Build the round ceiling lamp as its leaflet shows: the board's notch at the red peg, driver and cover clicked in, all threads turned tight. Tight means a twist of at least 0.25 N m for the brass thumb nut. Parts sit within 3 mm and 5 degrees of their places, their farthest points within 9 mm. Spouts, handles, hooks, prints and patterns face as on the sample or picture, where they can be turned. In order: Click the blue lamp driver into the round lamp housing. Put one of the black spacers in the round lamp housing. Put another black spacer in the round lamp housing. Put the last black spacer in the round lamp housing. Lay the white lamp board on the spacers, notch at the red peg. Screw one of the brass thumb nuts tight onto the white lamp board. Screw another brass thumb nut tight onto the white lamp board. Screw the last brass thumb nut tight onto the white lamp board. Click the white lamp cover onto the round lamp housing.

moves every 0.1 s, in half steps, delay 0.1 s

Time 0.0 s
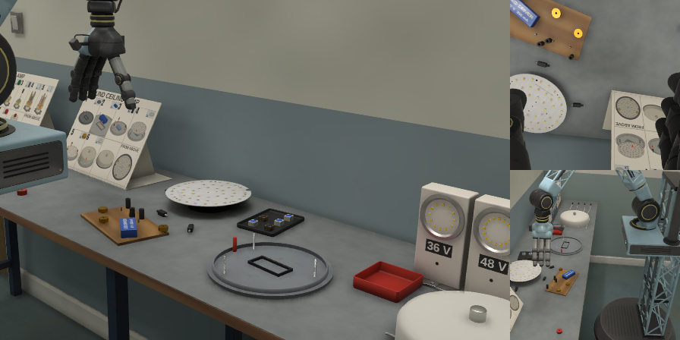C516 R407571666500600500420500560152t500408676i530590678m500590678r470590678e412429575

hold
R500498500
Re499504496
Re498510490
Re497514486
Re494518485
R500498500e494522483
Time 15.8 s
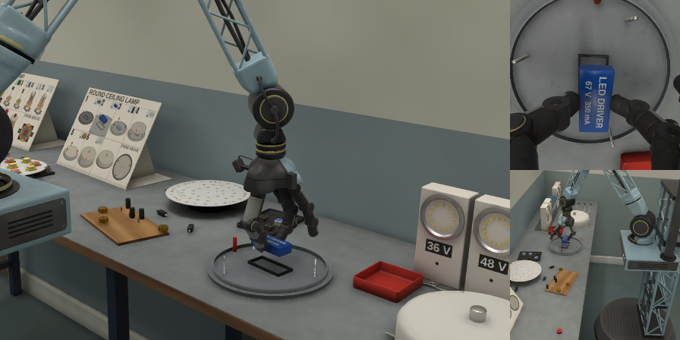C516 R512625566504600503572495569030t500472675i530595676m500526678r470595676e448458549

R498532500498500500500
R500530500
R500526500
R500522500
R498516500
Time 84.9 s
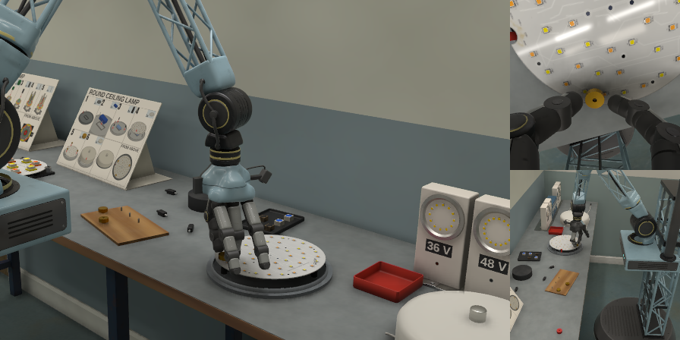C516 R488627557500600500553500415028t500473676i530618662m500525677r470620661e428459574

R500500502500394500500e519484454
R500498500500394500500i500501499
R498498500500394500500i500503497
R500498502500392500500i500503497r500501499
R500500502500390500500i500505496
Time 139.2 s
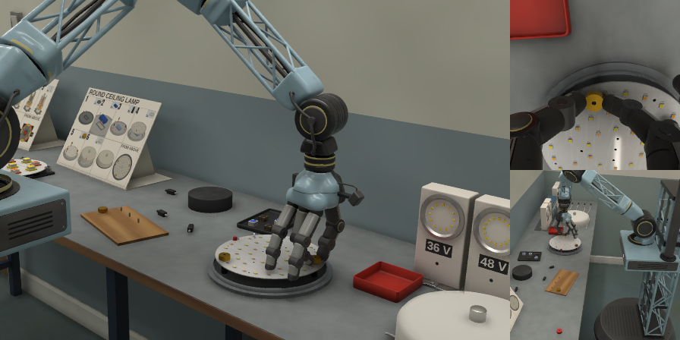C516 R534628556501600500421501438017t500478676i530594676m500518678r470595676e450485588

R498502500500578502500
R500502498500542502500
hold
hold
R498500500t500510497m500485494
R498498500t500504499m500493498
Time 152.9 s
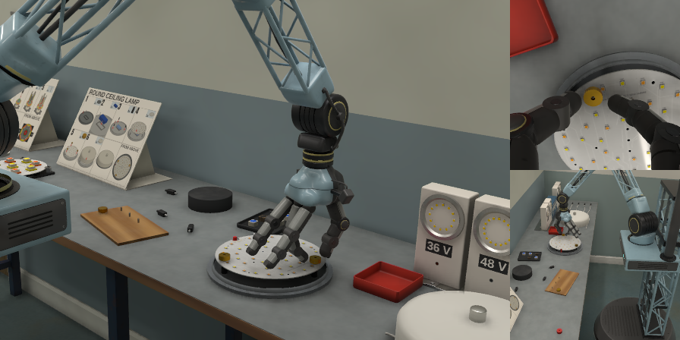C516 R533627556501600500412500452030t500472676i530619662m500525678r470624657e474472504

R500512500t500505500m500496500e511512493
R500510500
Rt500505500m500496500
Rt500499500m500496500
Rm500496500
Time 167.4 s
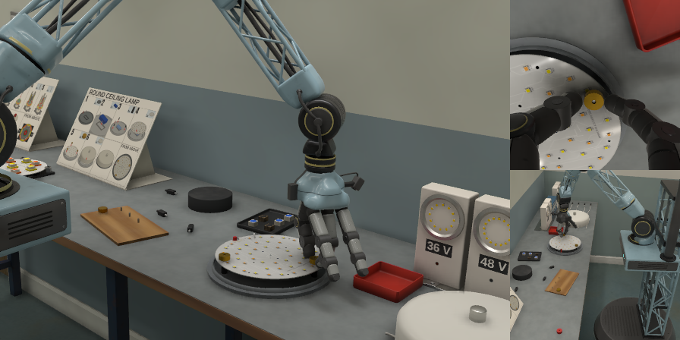C516 R534629556500600500539500408024t500474676i530625657m500521678r470624657e456474568

Rt500505500m500499500
Rt500508497i500499501m500487495r500498502
Rt500519491i500496504m500470485r500493506
Rt500529485i500492507m500456474
Rt500529486i500491507m500456474r500492506
R500500500500516500500i500492507r500492506
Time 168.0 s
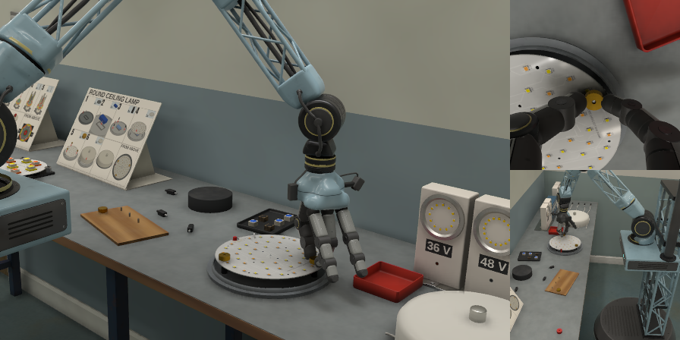C516 R534629556500600500539500408015t500479675i530619662m500517677r470618662e456474568

R500502500500540500500i500492506r500492506
R500504500500560500500i500492505r500492505
R500504498500574500500i500492505r500492505
R498504499500582500500r500492505
R498504499500584500500i500494504r500492505
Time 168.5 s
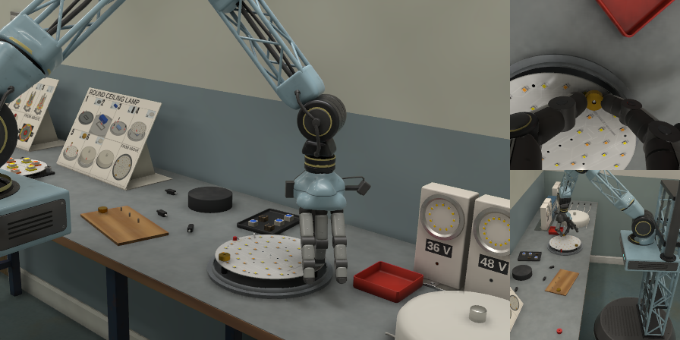C516 R534629556500600501493501400015t500479675i530606671m500517677r470606671e454477576

R498504500498580500500
R498504500499574502500
R498504499500564502500i500499500r500498501
R498504499500556500500e492522533
R498504499500544500500
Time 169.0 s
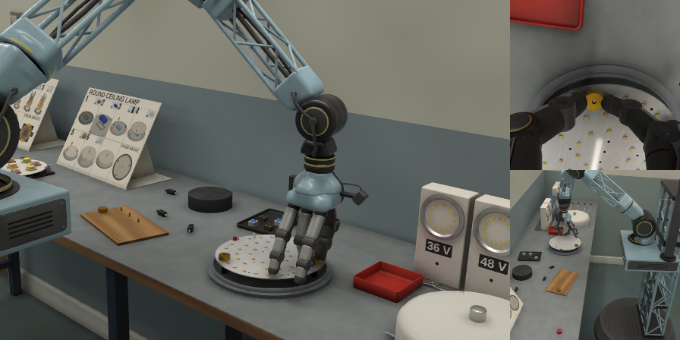C516 R534629556500600501436501423015t500479675i530601674m500517677r470599675e452481583

R498506499498534500500i500498501r500499500
R500504498498524500500i500496502m500456474
R500504498500516500500
R498504499500508502500r500497501
hold
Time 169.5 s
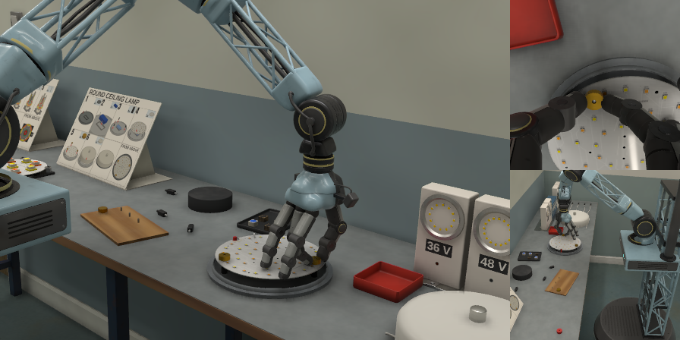C516 R533629556501600500418501443015t500479675i530598675m500517677r470598675e451484587

hold
R500504498500516500500
R500506498500530500500i500498500
R500506498498538500500
R501506496499540502500i500498501
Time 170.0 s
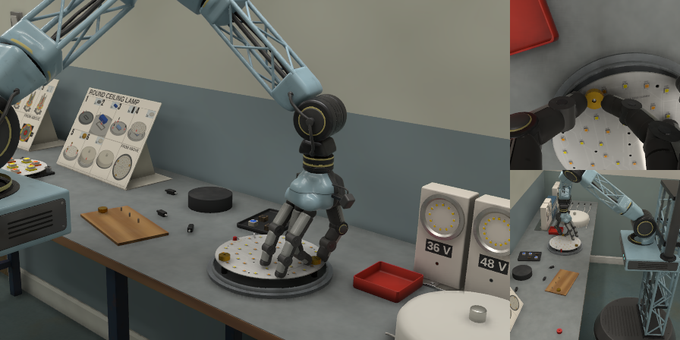C516 R533629556501600501412501453015t500479675i530597676m500517677r470595676e450485589

R499506496500536502500
R499506496500530500500
R497506497500524500500
R498506499500516502500
R498506499500508502500
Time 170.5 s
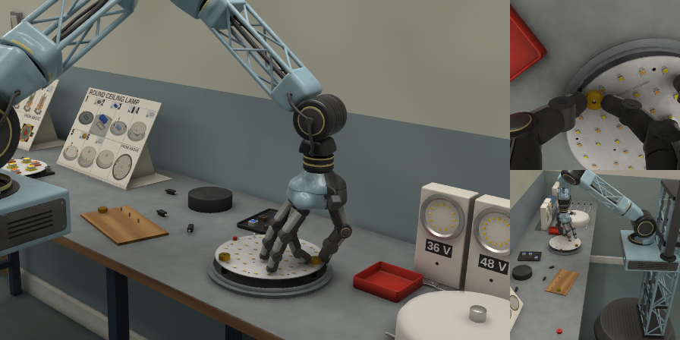C516 R533629556501600500402501480015t500479675i530595676m500517677r470595676e449488592

hold
hold
R498504499t500515494m500476489
R498502499t500499500m500499500
R498500499m500501500
R498498499
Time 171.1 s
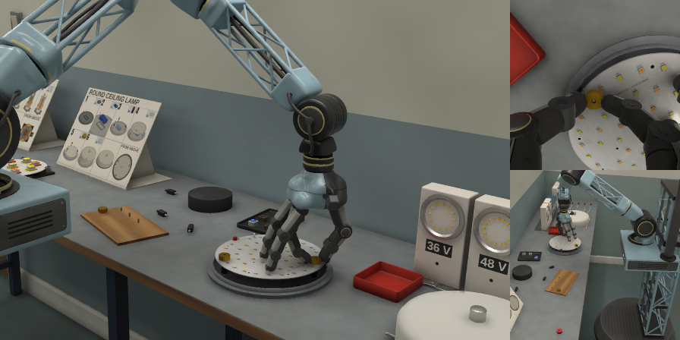C516 R533628556501600501401501483016t500478675i530595677m500517678r470595676e449488592

R500496498t500500499
R500492498m500501500
R498474500t500496500i500502499m500505500r500502499
R494458501t500495501i500515491m500507500r500515492
R484458502500488500500t500496501i500518489r500520489
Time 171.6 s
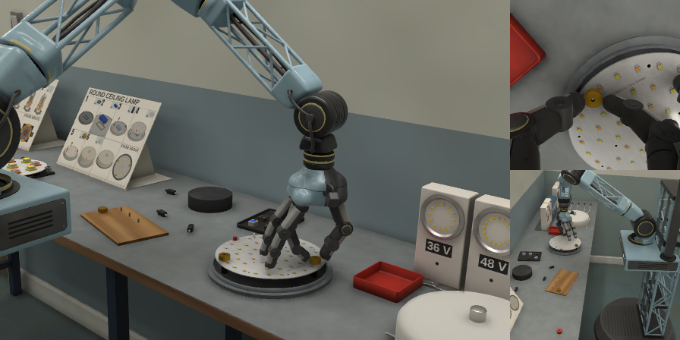C516 R533626556500600500401500483021t500476675i530595676m500520678r470595676e448487592

R473472500498472500500i500519488r500519488e472472495
R463486501498450500500i500516489r500514489
R455494503500432500500i500512491r500510492
R451498502500420500500r500507494
R449500502500416500500
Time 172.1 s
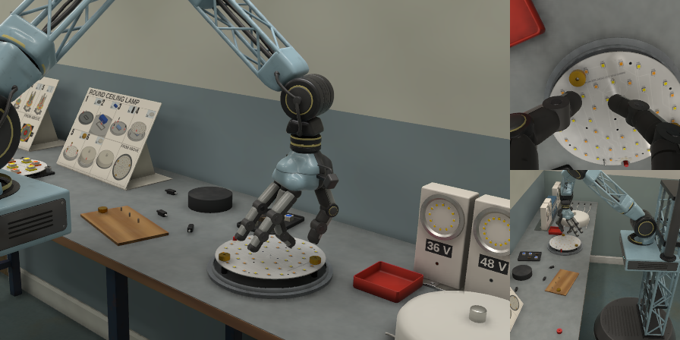C516 R525619556500600500413501451030t500472675i530621660m500526678r470621660e441477587

R450500504498416500500
R451498502498416500500i500501499r500501499
R451498502500416500500
R449500502500416500500
R451502502500416500500
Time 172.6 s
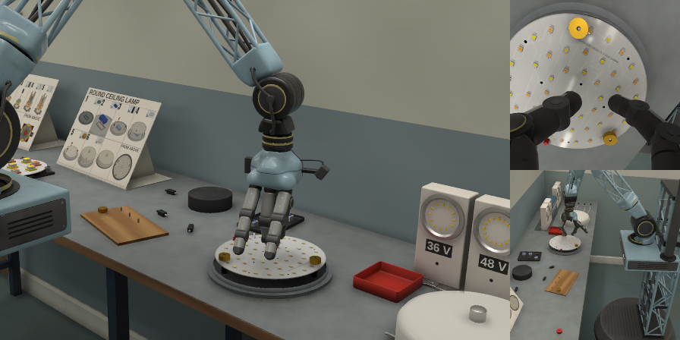C516 R511619557501600500482500402030t500472676i530624657m500526678r470624657e435462572

R453506503500416500500
R455508501498416500500
R455508501498416500500
R457510502500416500500
R461512501500416500500
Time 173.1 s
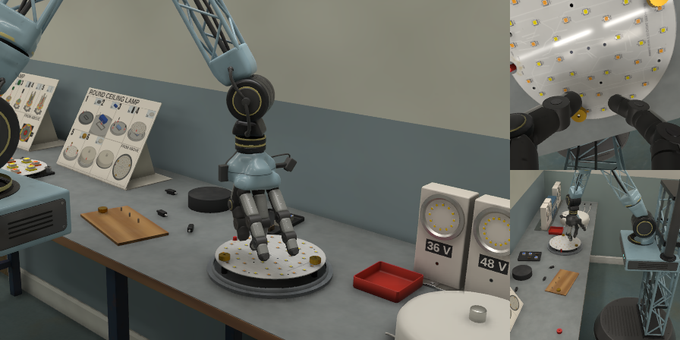C516 R499621558501600500551499414030t500472676i530624657m500526678r470624657e434456563

R468514502500416500500
R472512503500418502500
R475510500500420502500
R479510499500424500500
R486508501500442500500
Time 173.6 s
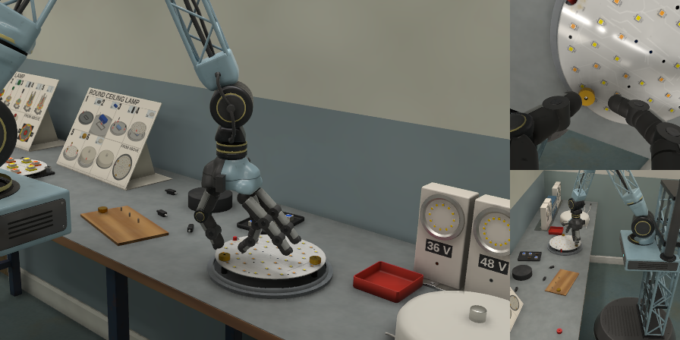C516 R491624558500600500597500475030t500472676i530624657m500526678r470624657e436452553

R492506500500462500500
R494502500500482500500
hold
hold
hold
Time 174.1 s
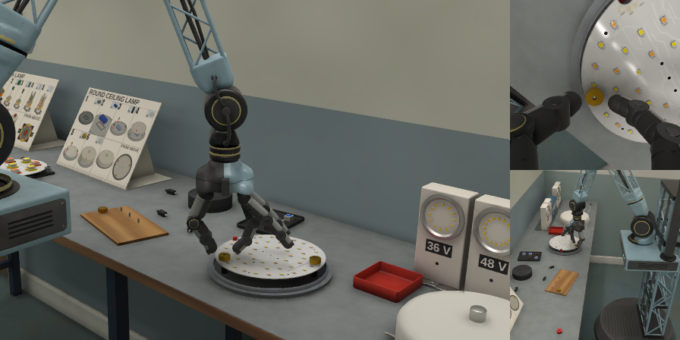C516 R488625558501600500600499507030t500472676i530624657m500526678r470624657e437452549

R503508497
R503514497
R501516498
R500512498
R500508500
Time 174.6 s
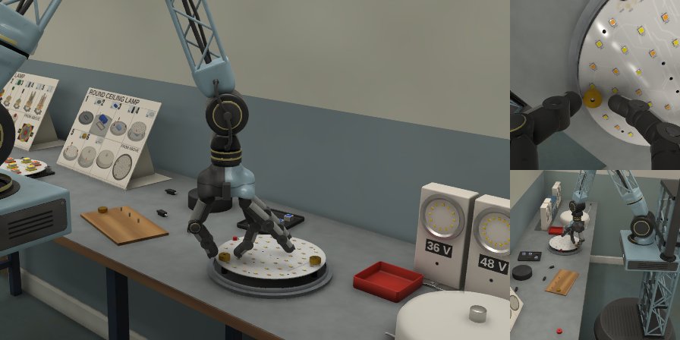C516 R489628558501600500600499506030t500472676i530624657m500526678r470624657e440453550

hold
R500500500
hold
Rt500501500m500499500
R500502500t500504500m500496500
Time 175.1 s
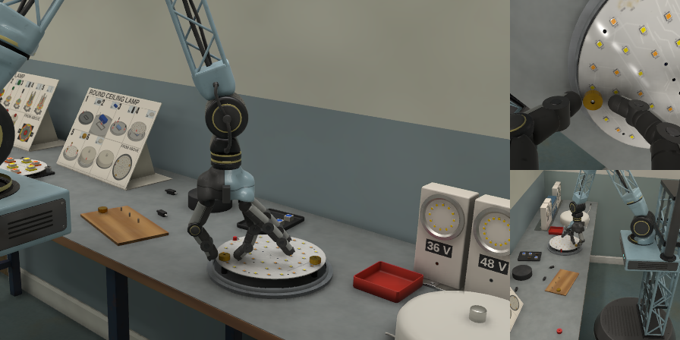C516 R489628558501600500600499506030t500472676i530624657m500526678r470624657e441454550

hold
R500502500499500502500t500504500m500496500
R500500500t500499500m500496500
R500500500500500500500m500496500
Rm500496500
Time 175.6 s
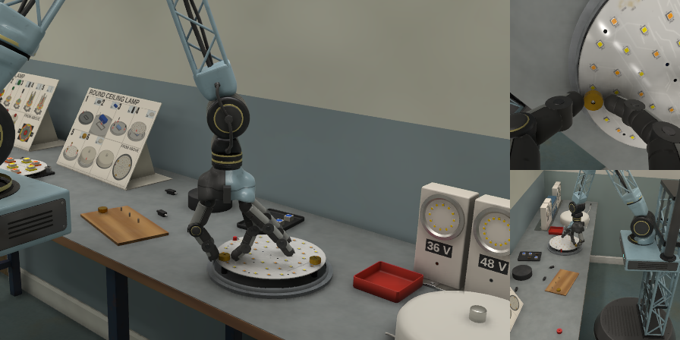C516 R489629558500600500600500506022t500474676i530624657m500520678r470624657e441454550

Rm500496500
Rm500495500
Rt500510497i500497502m500485494r500497502
R500502500500502500500t500522492i500493506m500469484r500494505
R500502500500514500500t500530486i500492506m500458473r500492506
R500502500500530500500i500492506m500459475r500492506
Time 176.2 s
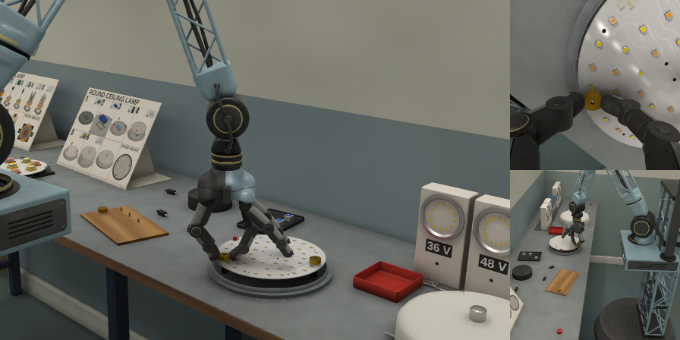C516 R489629558500600500600500504016t500476675i530620661m500515677r470620660e441454550

R500504500500544500500t500529487i500492506m500458475r500492506
R500504500500554500500i500492505r500492505
R500504498500560500500i500492505m500458475r500492505
R500504500500560500500i500492505r500492505
R500504500500554500500i500492505r500493504
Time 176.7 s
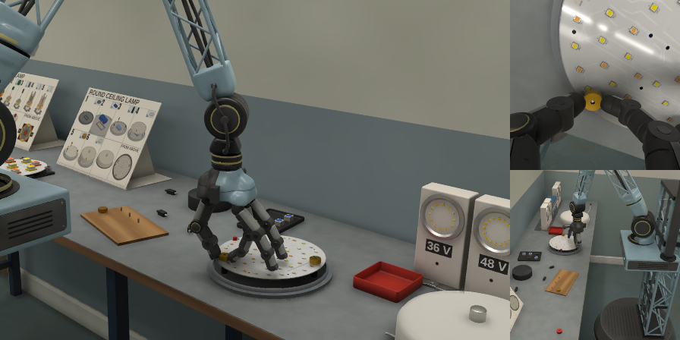C516 R488629557500600500592500461015t500477675i530608669m500516677r470608669e439455555

R503504505500544500500i500492504r500493504
R506504507500532498500i500492504r500493504
R506504509500522498500i500493503r500494503
R508502508500512498500r500494503
hold
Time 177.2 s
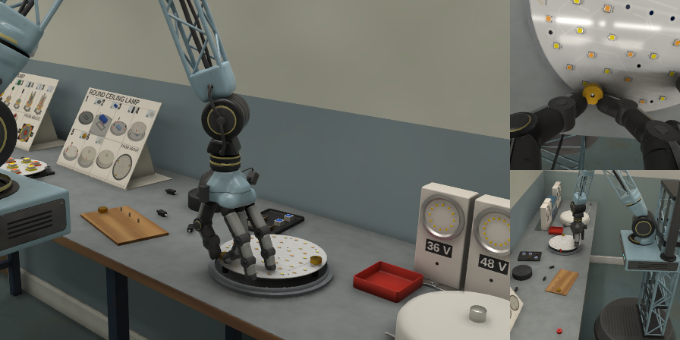C516 R487629556499600500576501435009t500479674i530596675m500511676r470598674e438456559

R508502506501502498500
Rm500465478
Rt500523489m500473483
Rm500473484
R502498501t500515493i500508497m500484491r500508497
